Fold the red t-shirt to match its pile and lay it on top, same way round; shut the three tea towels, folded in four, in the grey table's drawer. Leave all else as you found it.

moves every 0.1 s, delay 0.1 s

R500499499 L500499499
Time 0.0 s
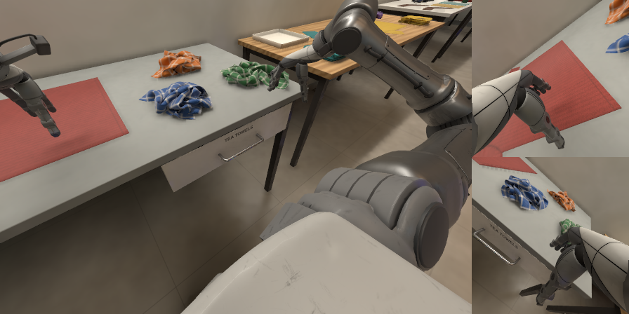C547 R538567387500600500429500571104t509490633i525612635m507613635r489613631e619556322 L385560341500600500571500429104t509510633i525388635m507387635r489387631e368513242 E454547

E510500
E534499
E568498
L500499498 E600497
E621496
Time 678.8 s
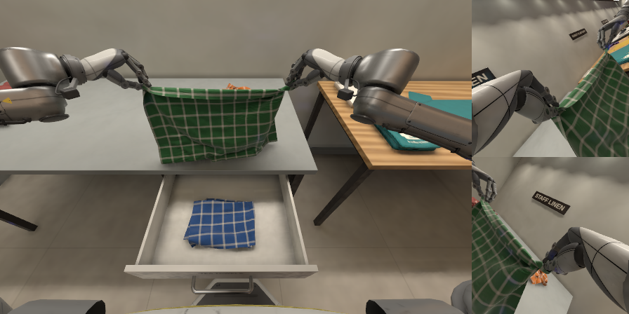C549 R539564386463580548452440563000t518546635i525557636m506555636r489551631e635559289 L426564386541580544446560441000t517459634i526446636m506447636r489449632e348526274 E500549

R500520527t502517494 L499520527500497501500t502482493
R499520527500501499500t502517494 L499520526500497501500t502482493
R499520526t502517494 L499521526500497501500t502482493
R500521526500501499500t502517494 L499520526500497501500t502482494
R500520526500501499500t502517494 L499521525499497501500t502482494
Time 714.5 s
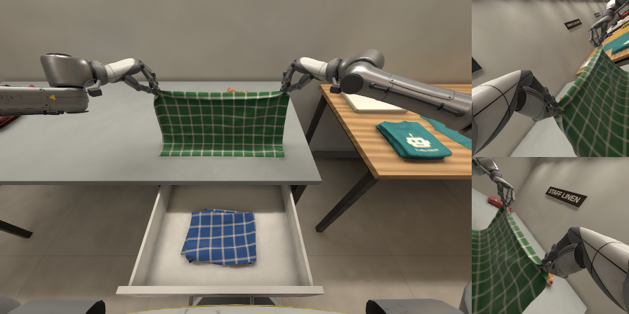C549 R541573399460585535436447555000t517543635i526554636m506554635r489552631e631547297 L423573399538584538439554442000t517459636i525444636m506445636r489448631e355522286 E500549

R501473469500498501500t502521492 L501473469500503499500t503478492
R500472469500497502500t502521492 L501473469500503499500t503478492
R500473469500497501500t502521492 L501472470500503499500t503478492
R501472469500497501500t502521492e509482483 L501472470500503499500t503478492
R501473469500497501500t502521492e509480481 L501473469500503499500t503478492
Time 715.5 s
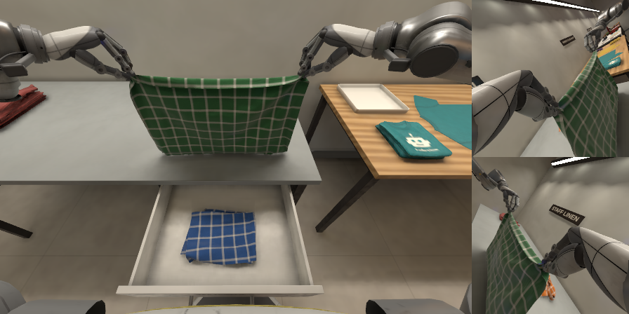C549 R542544368455583533433444549000t517543635i526554636m506554635r489552631e642528275 L424545367543583536436556448000t517459636i525444636m506445636r489448631e348511258 E500549

R501473469t502520492 L501474468499503500500t503478492
R500476472499498500500t502520492 L501476472t503478492
R500480478499498500500t502521492 L500481478498502500500t503478492
R501487485t502521492 L500487485t503478492
Rt502521492 Lt503478492
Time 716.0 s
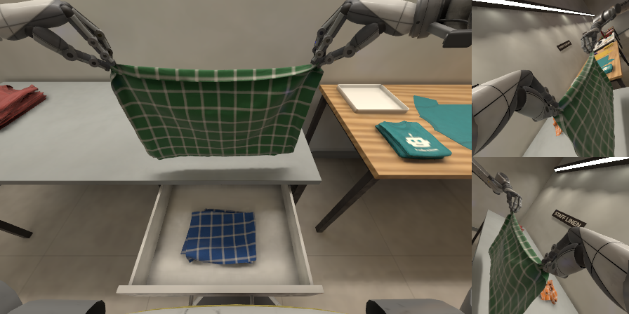C549 R542532354455584531431445547000t517543635i526554636m506554635r489552631e643522267 L424533354544583534434555449000t517459636i525444636m506445636r489448631e346512249 E500549

Rt502520492 Lt503478492
Rt502520492 Lt503478492
Rt502521492 Lt503478492
Rt502521492 L500498498t503478492
Rt502520492 Lt503478492
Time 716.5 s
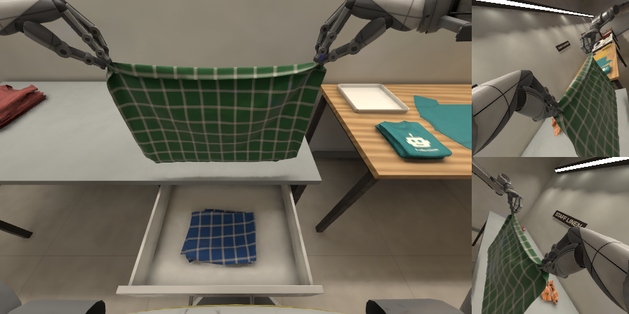C549 R542532353455584530431446547000t517543635i526554636m506554635r489552631e643522266 L424533353544584533434555449000t517459636i525444636m506445636r489448631e346512249 E500549

Rt502520492 Lt503478492
R500499499t502521492 Lt503478492
Rt502521492 Lt503478492
Rt502520492 Lt503478492
Rt502520492 Lt503478492
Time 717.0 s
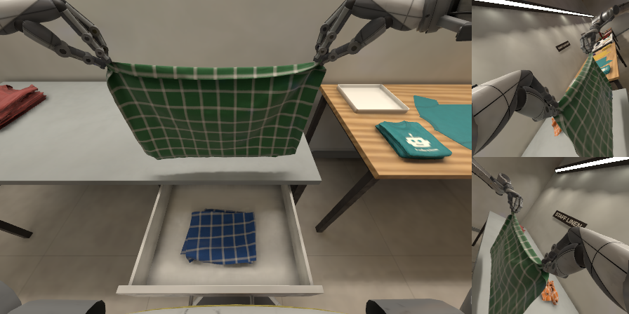C549 R542532353455584530431446547000t517543635i526554636m506554635r489552631e643522266 L424532353544584533434555449000t517459636i525444636m506445636r489448631e346512249 E500549

Rt502521492 Lt503478492
Rt502521492 Lt503478492
Rt502520492 Lt503478492
Rt502520492 Lt503478492
Rt502521492 Lt503478492
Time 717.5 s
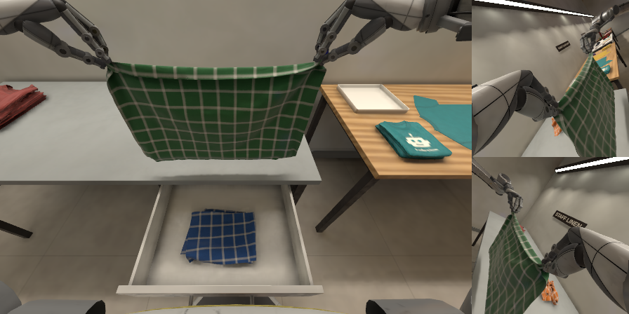C549 R542532353455584530431446547000t517543635i526554636m506554635r489552631e643522266 L424532353544584533434555449000t517459636i525444636m506445636r489448631e346512249 E500549

R501501498t502521492 L500501498t503478492
R501504498t502520492 L501504498t503478492
R500508499t502520492 L501508499t503478492
R500512499t502521492 L500512499t503478492
R500514499t502521492 L500514499t503478492
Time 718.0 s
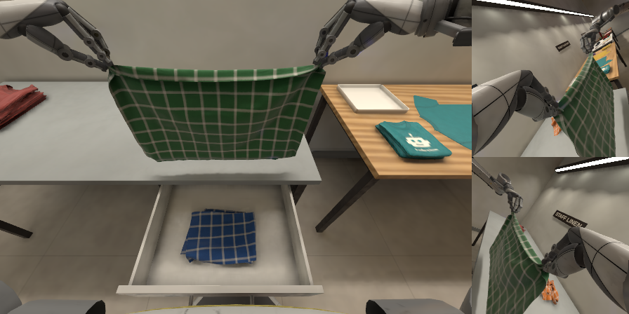C549 R542534353455584530431446547000t517543635i526554636m506554635r489552631e644523266 L424535353544584533433555449000t517459636i525444636m506445636r489448631e346513249 E500549

R500515498t502520492 L500515498t503478492
R500513498t502520492 L500513498t503478492
R501510498t502521492 L500510498t503478492
R501506499t502521492 L501506499t503478492
Rt502520492 Lt503478492
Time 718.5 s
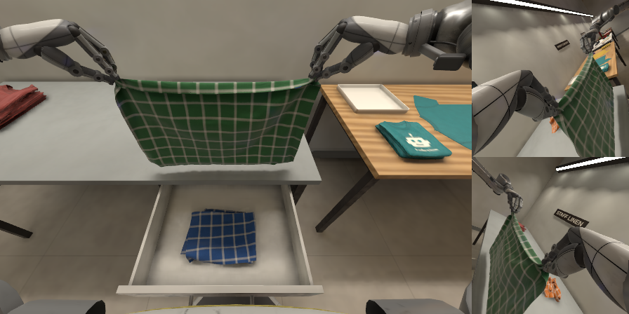C549 R542541353455584530431446547000t517543635i526554636m506554635r489552631e644524265 L424542353544584533434555449000t517459636i525444636m506445636r489448631e346514248 E500549

R500500499t502520492 Lt503478492
Rt502521492 Lt503478492
Rt502521492 Lt503478492
Rt502520492 Lt503478492
Rt502520492 Lt503478492
Rt502521492 Lt503478492
Rt502521492 Lt503478492
Rt502520492 Lt503478492
R500501507t502520492 L500500507t503478492
R499505528t502521492e494511527 L499504528t503478492
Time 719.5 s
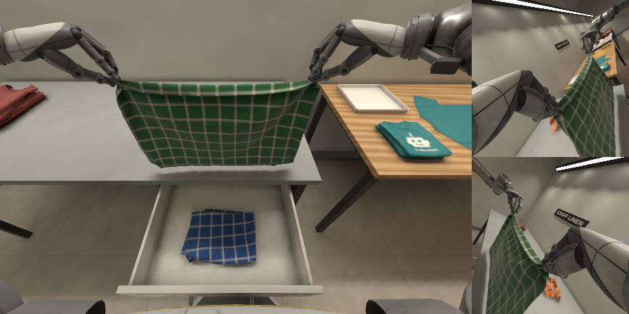C549 R542542353455584530431446547000t517543635i526554636m506554635r489552631e644524265 L425543353544584533434555449000t517459636i525444636m506445636r489448631e346514248 E500549

R499510547t502521492 L498510547t503478492
R499515556500502499500t502520492 L499515556500498501500t503478492
R499519554500503499500t502520492 L499518554500496501500t503478492
R499522548500504499500t502521492 L499521548501496501500t503478492
R499526545501504499500t502521492 L499525545501496501500t503478492
